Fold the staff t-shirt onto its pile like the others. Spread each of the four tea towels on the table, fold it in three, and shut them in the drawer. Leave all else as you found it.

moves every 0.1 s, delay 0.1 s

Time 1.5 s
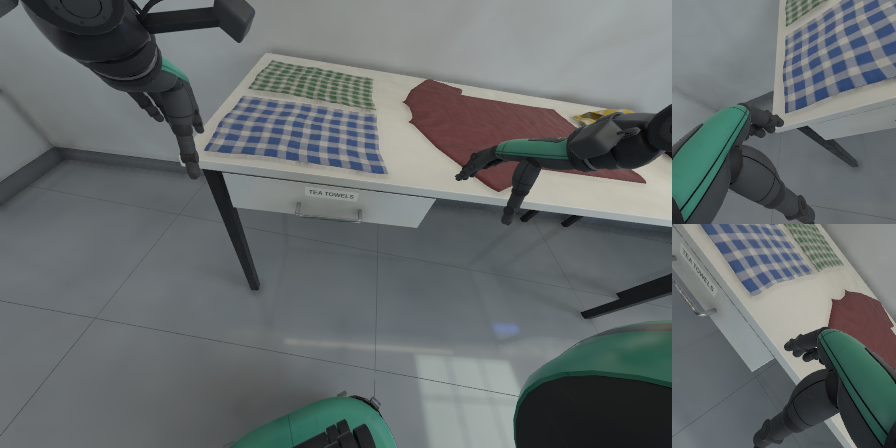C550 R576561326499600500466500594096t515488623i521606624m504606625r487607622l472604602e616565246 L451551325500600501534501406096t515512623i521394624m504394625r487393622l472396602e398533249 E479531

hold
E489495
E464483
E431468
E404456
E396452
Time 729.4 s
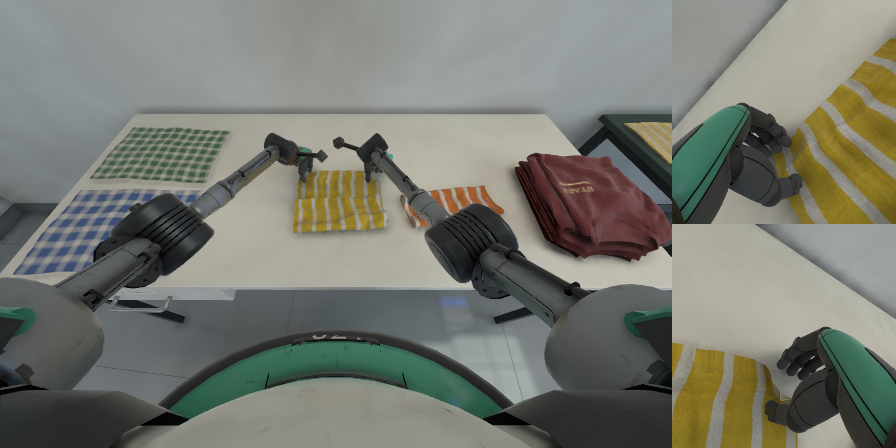C557 R528640391501600503541497591040t515519624i521574625m504574626r488575621l472576609e548574289 L472638392500600502480502402034t515478624i521428625m504429625r488428622l473426609e436570291 E500554

R500499500
L500503500
L500508500
L499509500
hold
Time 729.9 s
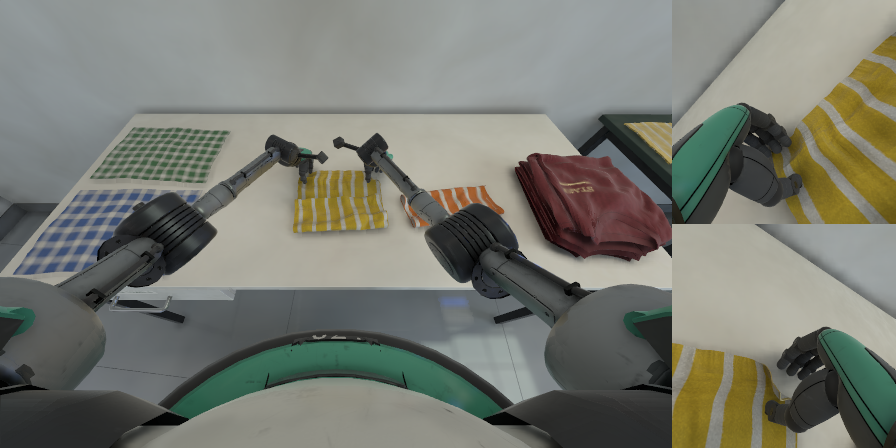C557 R528640391501600503541497591040t515519624i521574625m504574626r488575621l472576609e548574289 L473640392500600502480502402034t515478624i521428625m504429625r488428622l473426609e437570291 E500554

L500501499
hold
hold
Rt500505500i500495500m500494500r500496500l500496500 Lt500495500i500505500m500505500r500505500l500505500
L500501500
Rt500505500i500495500m500494500r500496500l500495500 Li500505500r500505500l500505500
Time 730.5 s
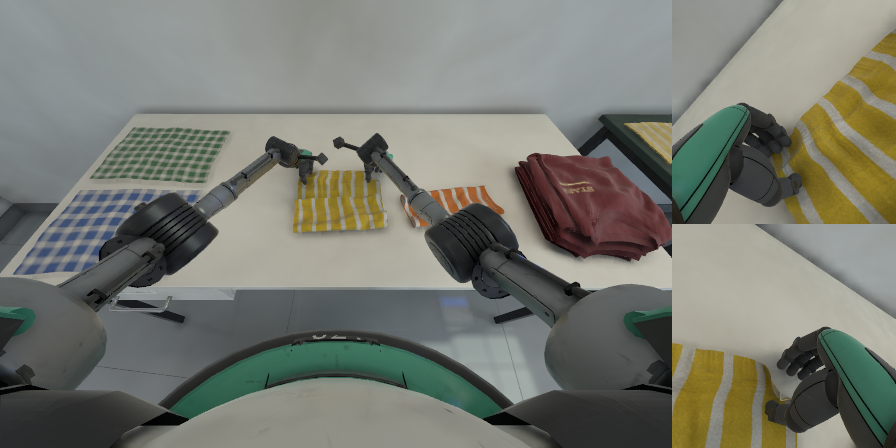C557 R528640391501600503541497591038t515520624i521573626m504573626r488574621l472576609e548574289 L472641392500600502480502402033t515477624i521429625m504429625r488429622l473427609e437570291 E500554

Rt500504500i500494500m500494500r500496500l500495500 Lt500496500i500505500m500505500r500505500l500505500
Rt500504500i500495500m500494500r500496500l500495500 Lt500496500i500505500r500505500l500505500
Rt500504500i500494500m500494500r500496500l500495500 Lt500496500i500505500m500505500r500505500l500505500
Rt500504500i500494500m500494500r500496500l500494500 Lt500496500i500505500m500505500r500505500l500505500
Rt500504500i500494500m500494500r500496500l501494500 Lt500496500i500505500m500505500r500505500l500505500
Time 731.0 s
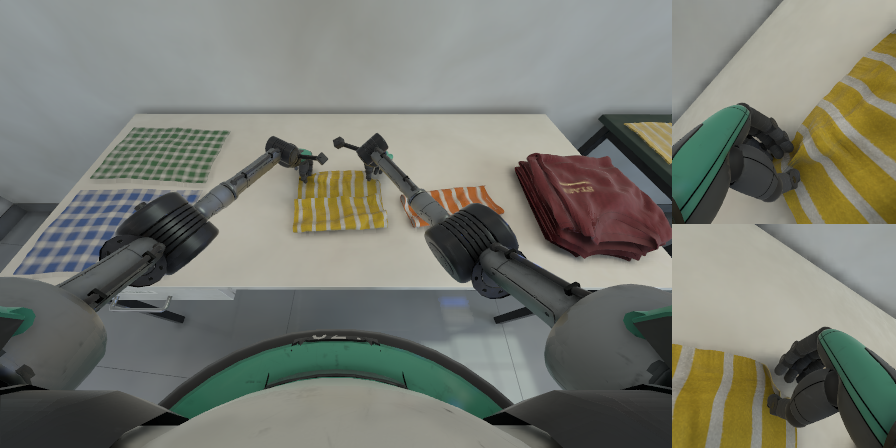C557 R528640391501600503541497591020t515528624i521563626m504562626r488567621l472567609e548574289 L472641392500600502480502402018t515471624i521438626m504438625r488438622l473436609e437570291 E500554

Rt500504500i500494500m500494500r500496500l501494500 Lt500496500i500506500m500505500r500505500l500504500
Rt500504500i500494500m500494500r500496500l500494500 Lt500495500i500506500m500505500r500505500l500504500
Rt500504500i500494500m500494500r500496500l500494500 Lt500495500i500506500m500505500r500505500l500504500
Rt500505500i500494499m500494499r500496500l500494500 Lt500495500i500506500m500505500r500505500l500505500
Rt500505500i500493499m500494499r500496500l500494500 Lt500494500i500507499m500505500r500505500l500505500
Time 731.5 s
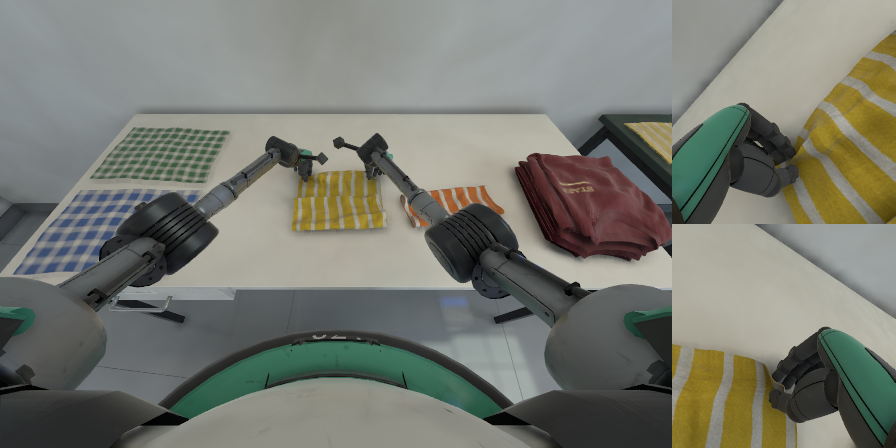C557 R528640391501600503541497591005t515534624i521554626m504552626r488561621l472557610e548574289 L473641392500600502480502402005t515466625i521445626m504445626r488446622l472443609e437570291 E500554

Rt500505500m500495500r500496500l500494500 Lt500493499i500507498m500506499r500505500l500505500
Rt500505500i500495499m500497500r500496500l500495500 Lt500496499i500506498m500507499r500505500l500505500
Rt500506500r500496500 Lt501489497i499506498m500503498l500504500
Rt500508499r500496500 Lt503476491i498513495m501506496
Rt501511497i499494498m500496498r500492500 Lt504464483i497520491m501509494
